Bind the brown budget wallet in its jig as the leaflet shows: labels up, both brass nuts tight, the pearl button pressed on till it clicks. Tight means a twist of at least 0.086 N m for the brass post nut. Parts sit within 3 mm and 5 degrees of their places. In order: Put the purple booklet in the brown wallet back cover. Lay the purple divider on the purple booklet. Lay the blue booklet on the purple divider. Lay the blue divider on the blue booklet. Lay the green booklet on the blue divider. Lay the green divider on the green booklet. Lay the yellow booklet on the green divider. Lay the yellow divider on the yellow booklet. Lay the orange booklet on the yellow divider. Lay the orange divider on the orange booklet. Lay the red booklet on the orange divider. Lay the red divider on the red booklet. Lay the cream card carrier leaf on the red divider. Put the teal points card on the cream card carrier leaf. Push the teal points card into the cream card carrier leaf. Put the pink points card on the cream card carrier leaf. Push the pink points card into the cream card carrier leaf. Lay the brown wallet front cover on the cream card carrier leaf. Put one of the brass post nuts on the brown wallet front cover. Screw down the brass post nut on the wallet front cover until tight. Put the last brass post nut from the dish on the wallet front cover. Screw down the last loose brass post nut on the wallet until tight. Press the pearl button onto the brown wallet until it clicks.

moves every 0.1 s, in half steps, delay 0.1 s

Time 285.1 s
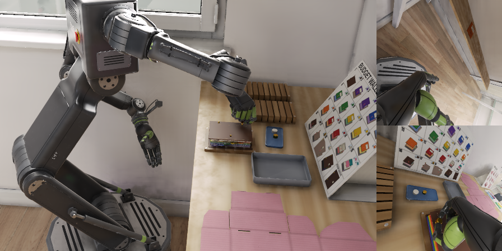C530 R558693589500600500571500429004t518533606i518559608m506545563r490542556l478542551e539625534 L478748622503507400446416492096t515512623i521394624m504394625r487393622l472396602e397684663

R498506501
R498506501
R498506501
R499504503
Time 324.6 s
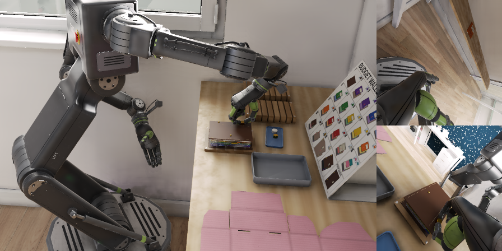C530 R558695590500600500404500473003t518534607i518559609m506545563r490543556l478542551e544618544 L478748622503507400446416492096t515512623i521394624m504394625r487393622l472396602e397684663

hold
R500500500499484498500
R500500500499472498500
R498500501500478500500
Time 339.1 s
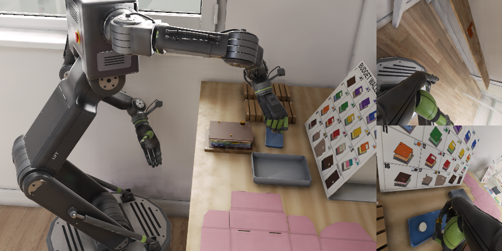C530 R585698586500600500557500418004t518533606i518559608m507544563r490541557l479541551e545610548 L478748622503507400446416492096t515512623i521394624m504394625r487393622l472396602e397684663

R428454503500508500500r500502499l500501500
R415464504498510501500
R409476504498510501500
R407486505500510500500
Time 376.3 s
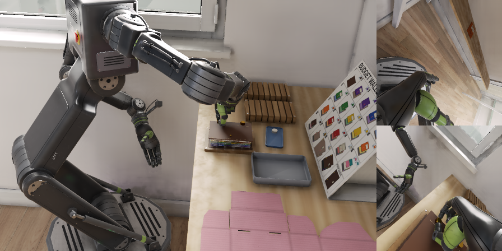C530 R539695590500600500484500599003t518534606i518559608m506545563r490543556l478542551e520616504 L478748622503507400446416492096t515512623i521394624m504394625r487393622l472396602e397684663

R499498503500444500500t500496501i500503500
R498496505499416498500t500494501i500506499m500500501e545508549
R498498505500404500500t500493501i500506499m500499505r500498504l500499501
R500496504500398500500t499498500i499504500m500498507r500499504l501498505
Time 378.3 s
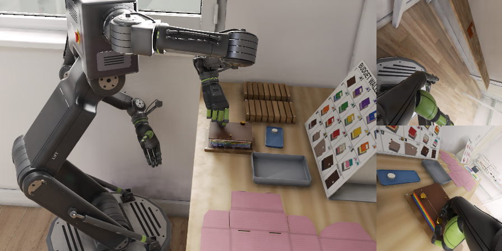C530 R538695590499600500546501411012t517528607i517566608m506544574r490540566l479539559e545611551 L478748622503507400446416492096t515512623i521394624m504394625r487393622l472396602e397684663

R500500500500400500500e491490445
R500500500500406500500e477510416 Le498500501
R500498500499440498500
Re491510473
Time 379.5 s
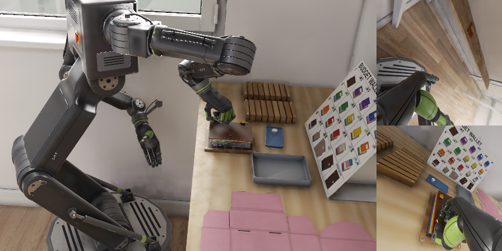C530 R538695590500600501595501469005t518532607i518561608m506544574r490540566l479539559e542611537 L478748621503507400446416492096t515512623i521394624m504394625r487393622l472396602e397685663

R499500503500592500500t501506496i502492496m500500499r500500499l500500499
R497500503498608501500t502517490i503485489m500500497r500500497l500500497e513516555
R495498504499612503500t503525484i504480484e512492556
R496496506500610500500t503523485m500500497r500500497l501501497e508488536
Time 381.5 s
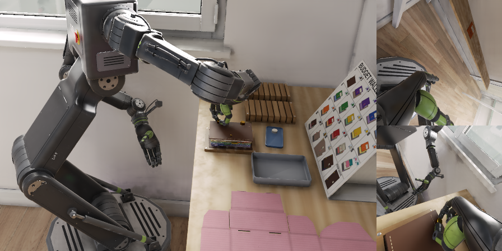C530 R539695591500600500462500593003t517534607i518559609m507545563r490542556l478542551e522617506 L478748621503507400445417492096t515512623i521394624m504394625r487393622l472396602e397684663

R502498499500532500500
hold
hold
R501498502500498500500t504524485i505477483r500501499
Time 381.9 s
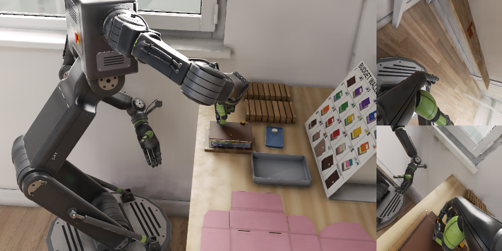C530 R539695591500600500485500599003t517534607i518559609m507545563r490542556l478542551e520617504 L478748622503507400445417492096t515512623i521394624m504394625r487393622l472396602e397684663

R501498502500492500500t502512493i502488493r500501500
R501498502500478500500t500499500i500499500r500499500
R501498502499448498500t500497500i500502500r500499500e529502529
R499496503497418499500t500495501i500505500
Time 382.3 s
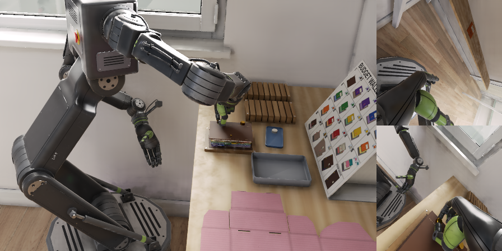C530 R539695591500600501478499598004t518533607i518559609m507545563r490542556l478542551e520617505 L478748621503507400445417492096t515512623i521394624m504394625r487393622l472396602e397684663

R497496503498400501500t499493501i499507499m500499503r500499502l500499501
R497498503500396500500t499497500i499506499m500499507r500499503l500499503
R497498503500394500500t500499499i500503499m500499509r500501505l500499503
R495498504500394500500t500501499i500500499r500500506l501498506
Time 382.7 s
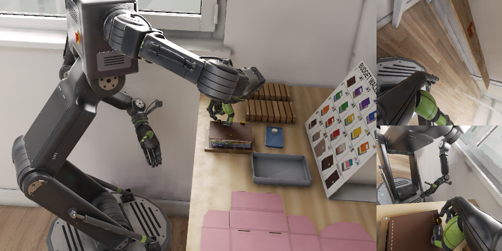C530 R539695591500600500422500563013t517527608i517566608m507544566r490541558l478541552e530619516 L478748621503507400446416492096t515512623i521394624m504394625r487393622l472396602e397684663

R494498502498396501500t500501499i500499500m500500505l500500503
R494498502498396501500r500499504l500500503e538498579
R496498500497396499500r500500502l500500502
R496498500497394499500r500500502
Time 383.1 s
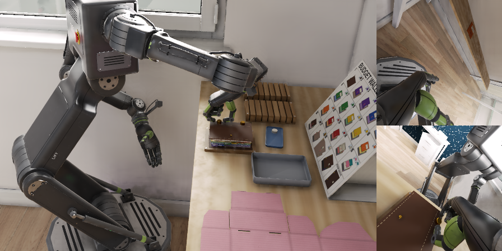C530 R538695591500600501400500491012t517528606i517566608m507543573r490541564l478540557e539621533 L478748622503507400446416492096t515512623i521394624m504394625r487393622l472396602e397685663

R496498500498394501500
R496498500498396501500l501500501
R497498499499398498500e512482540
R497498499499398498500e513462542
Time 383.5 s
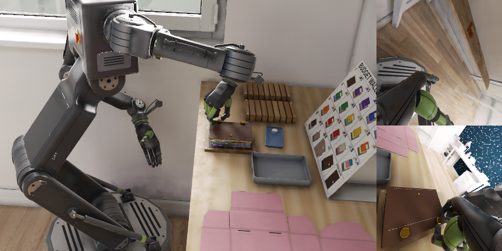C530 R538695591499600501435500424012t517528606i517566608m507543574r490541566l478539559e544620545 L478748622503507400446416492096t515512623i521394624m504394625r487393622l472396602e397685663

R499496498499398498500
R499498496497398499500
R499498496497398499500
R499498498500400500500e501474497
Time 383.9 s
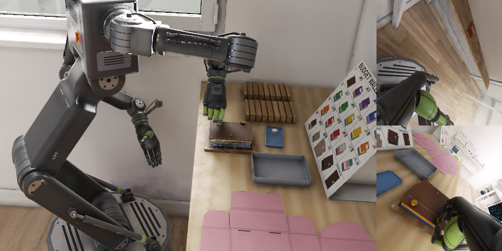C530 R538695590500600500507500400012t517528606i517566608m507543574r490541566l479539559e545614551 L478748622503507400446416493096t515512623i521394624m504394625r487393622l472396602e397684663

R501500497500400500500
R501500497499400498500e494482468
R502500499499398498500
R500500500500402500500e483498425
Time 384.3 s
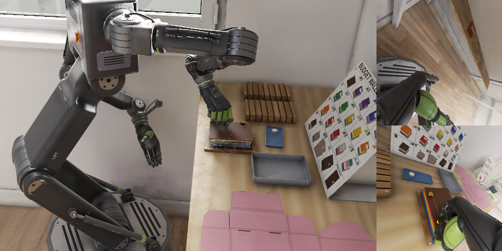C530 R538695590500600500580500440012t517528606i517566608m507543574r490541566l479539559e544608545 L478748622503507400446416493096t515512623i521394624m504394625r487393622l472396602e397684663

R500498500500436500500e482508434
hold
hold
hold
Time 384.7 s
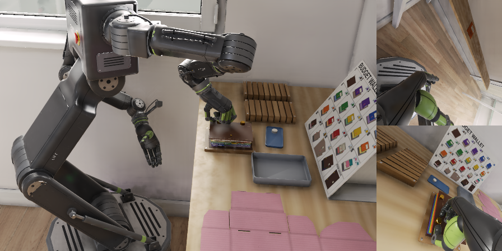C530 R538695589500600500597500475012t517528606i517566608m507543574r490541566l479539559e542609537 L478748621503507400445417492096t515512623i521394624m504394625r487393622l472396602e397685663

hold
hold
R498498501500502500500t501505500i501495500
R498498501500506500500
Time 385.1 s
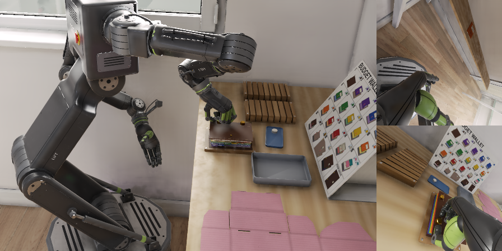C530 R538695590500600500596500474010t517529606i517565608m507543574r490541566l479539559e542609537 L478748622503507400446416492096t515512623i521394624m504394625r487393622l472396602e397685663

R499498503500516500500t500504500i500495500
R499498503500530500500t500502500i501495500
R499498503500560500500t500498500i501495500
R498500501500590500500t501501498i501496497
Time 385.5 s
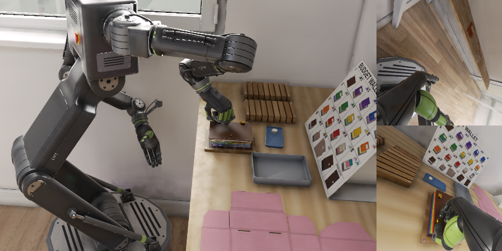C530 R538695590500600500587500450005t517532607i519560609m507543574r490541566l479539559e544612542 L478748621503507400446416492096t515512623i521394624m504394625r487393622l472396602e397685663

R497500503500604500500t502512493i502488492m500500498r500500498l500500498e508532542
R495498504498606501500t503522487i504482486m500500497r500500497e508512542
R495498504498606501500t503523486i504480485m500500497l501500497e508488542
R497498503500606500500t504525485i505477485m500500497r500500497
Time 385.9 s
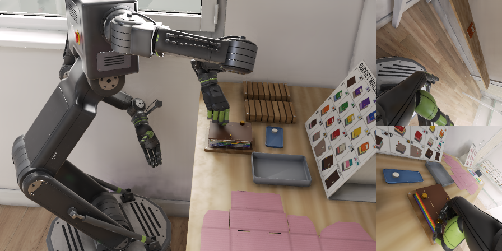C530 R538695590500600500535500406003t517533606i518559607m507543572r490541564l479539558e545616549 L478748622503507400446416492096t515512623i521394624m504394625r487393622l472396602e397684663

R497498503500608500500i505477484m500500497r500500497l501501498e499506498
R499498503501606502500m500500497l500500498
R500500504503606501500m500500497r500500497l500500498
R500500504502602499500
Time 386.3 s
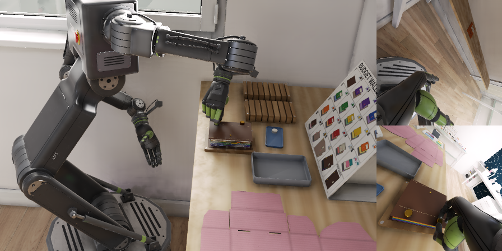C530 R538695590500600499457499410003t516534607i519559608m507544568r490540561l479540555e545616550 L478748622503507400446416492096t515512623i521394624m504394625r487393622l472396602e397685663

R500498504502578499500t506524484m500500497r500501497l500501498
R500500504502550499500
R499498503500492500500
Rt508524483m500501498r500501498l500501498
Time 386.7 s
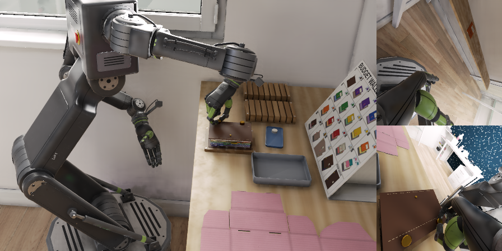C530 R538695590500600500420500440003t514534607i519559608m507544565r490541558l479541553e543619543 L478748621503507400446416492096t515512623i521394624m504394625r487393622l472396602e397685663

hold
hold
Rm500501499r499501499
R498498501501496497500
R498498501502484499500
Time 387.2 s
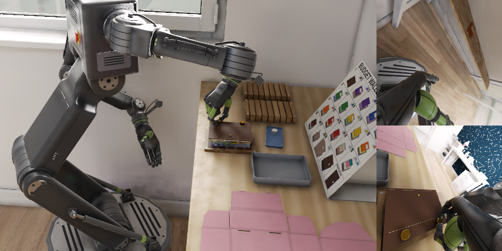C530 R538695590499600499427499432003t515534607i519559609m507545563r490542556l478541551e544618545 L478748622503507400446416492096t515512623i521394624m504394625r487393622l472396602e397685663

R499500503500474500500
R499500503500480500500
hold
hold
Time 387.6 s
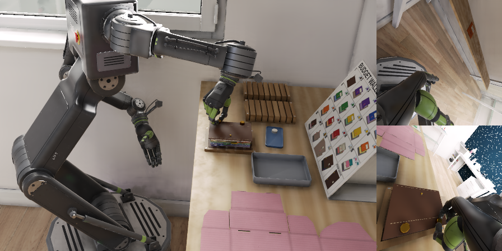C530 R538695591499600500437499422004t517534607i519559608m507545563r490542556l478541551e544618546 L478748622503507400446416492096t515512623i521394624m504394625r487393622l472396602e397685663

R501498502502512499500
R501498502502524499500
R501500502500528500500
R499500503500528500500
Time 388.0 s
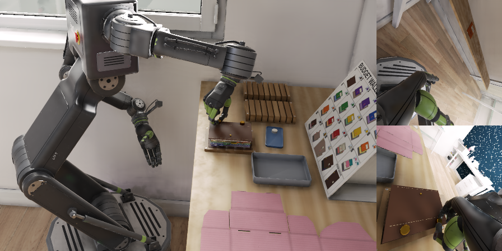C530 R538695591500600500431500427003t516534607i519559609m507545563r490542556l478541551e544618545 L478748622503507400446416492096t515512623i521394624m504394625r487393622l472396602e397685663

R499500503499530498500
R499500503502528499500t508524483r500501500
R499498503502522499500
R499498503500514500500
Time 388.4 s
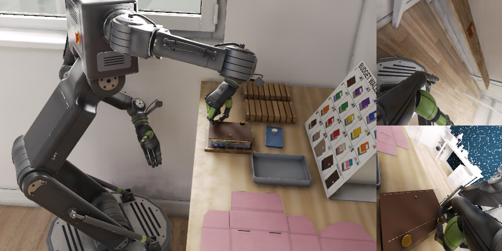C530 R538695591500600500417500444003t514534606i519559609m507545563r490543556l478541551e543619542 L478748621503507400446416492096t515512623i521394624m504394625r487393622l472396602e397685663

R499498503500510500500
R499498503500510500500
R499498503500512500500
R499498503502510499500
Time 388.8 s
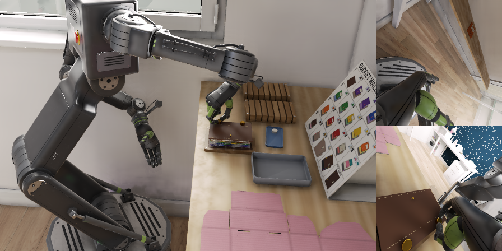C530 R538695591500600500413499450003t515534606i519559608m507545563r490543556l478541551e543619541 L478748622503507400446416492096t515512623i521394624m504394625r487393622l472396602e397685663

R499498503502510499500
R499498503500510500500
R498498501500496500500
Rt510524483
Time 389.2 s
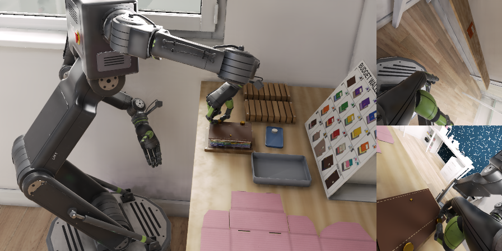C530 R538695591499600500410499456003t514534606i519559608m507545563r490543556l478541551e542620540 L478748621503507400446416492096t515512623i521394624m504394625r487393622l472396602e397685663

hold
hold
hold
Rt504515492i502486492
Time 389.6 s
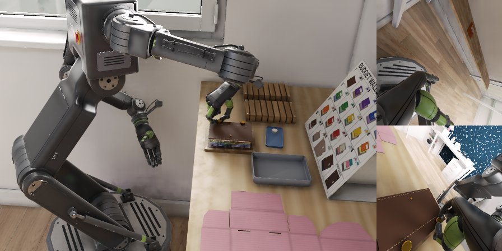C530 R538695591499600500412500453003t517534607i519559608m507545563r490543556l478541551e542620541 L478748622503507400446416492096t515512623i521394624m504394625r487393622l472396602e397685663

Rt500501499i500498499
Rt499498500i499502500
Rt499496500i497504499
R500498500t500491500i499510499m500499502r500499502l500499501
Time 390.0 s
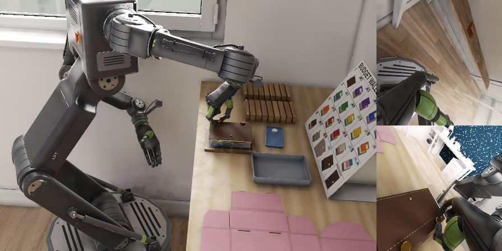C530 R538695591500600500412500453005t516533607i519560609m507545563r490543556l478541551e542620540 L478748622503507400446416492096t515512623i521394624m504394625r487393622l472396602e397685663

Rt501490501i498510499m500498506r500498503l500499503
Rt500495500i498506500m500498507r500497505
Ri499501500m500499507r500499506l501499505
R498496501t501502499m500500506r500500504
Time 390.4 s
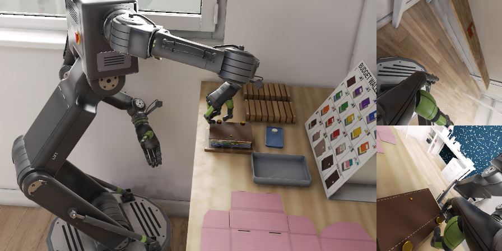C530 R538695591500600500412500453018t517523607i517570608m507543568r490541559l478540553e542619540 L478748622503507400446416492096t515512623i521394624m504394625r487393622l472396602e397685663

R498490501t501501500r500501503l500500503
R504480500500496500500r500500502l500500502
R513472501500490500500r500500502
R529470503499476498500
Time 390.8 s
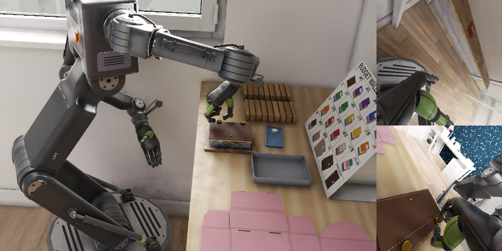C530 R539692591500600500413500451016t517525607i517569608m507543574r490541564l478540558e543618541 L478748622503507400446416492096t515512623i521394624m504394625r487393622l472396602e397685663

R551474508499456498500r500499501l501500501
R566482510499442498500e515472554
R575490509499432498500e513464555
R579498509499428498500l500499501e512460558
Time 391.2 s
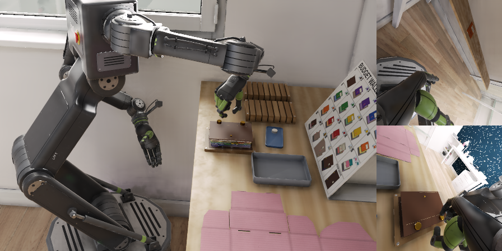C530 R549688592500600500430500428016t517525607i517569608m507543574r490540566l479540559e545614547 L478748622503507400446416492096t515512623i521394624m504394625r487393622l472396602e397685663

R581504508500426500500e509470548
R581506508499424498500e504484537
R578510507499426498500e503492529
R576520506499428498500e502502516
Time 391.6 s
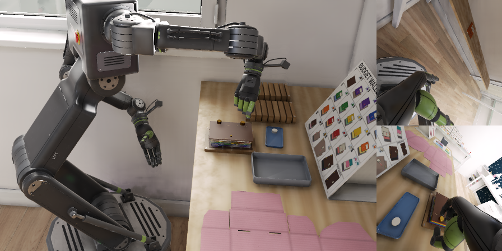C530 R566689594500600500478500402016t517525607i517569608m507543574r490540566l479539560e546608557 L478748622503507400446416492096t515512623i521394624m504394625r487393622l472396602e397685663

R574528507499430498500e499514507
R562534505499438498500
R547536505501452497500
R530532505501470497500
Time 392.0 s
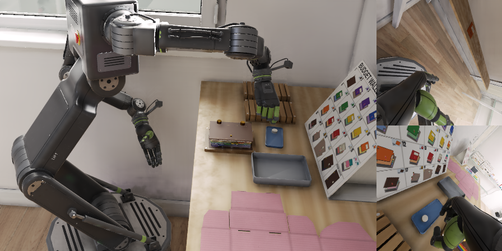C530 R582694595499600499528500404016t517525607i517569608m507543574r490540566l479539560e546610560 L478748622503507400446416492096t515512623i521394624m504394625r487393622l472396602e397685663

R516524502501486497500
R504514500
hold
R498500501500500500500
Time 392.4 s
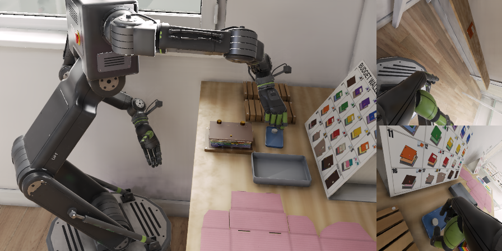C530 R587700595500600500542500409016t517525607i517569608m507543574r490540566l479539560e546613561 L478748622503507400446416492096t515512623i521394624m504394625r487393622l472396602e397685663

hold
hold
hold
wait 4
R496496500
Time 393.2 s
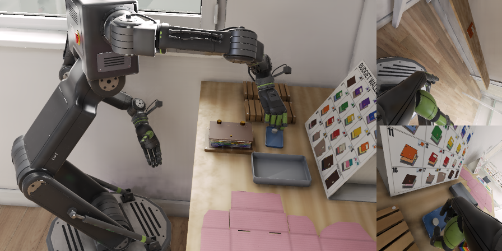C530 R587700595500600500542500409016t517525607i517569608m507543574r490540566l479539560e546613561 L478748622503507400446416492096t515512623i521394624m504394625r487393622l472396602e397685663

hold
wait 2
R499500498
R499504498
R499508498
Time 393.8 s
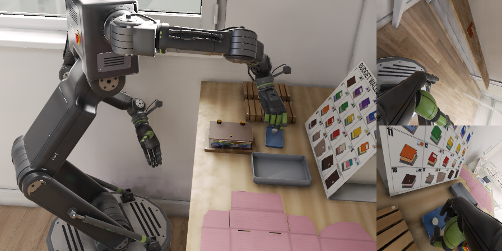C530 R587700595500600500542500409016t517525607i517569608m507543574r490540566l479539560e546613561 L478748622503507400446416492096t515512623i521394624m504394625r487393622l472396602e397685663

R499508498
R497508499
R497510499
R497510499
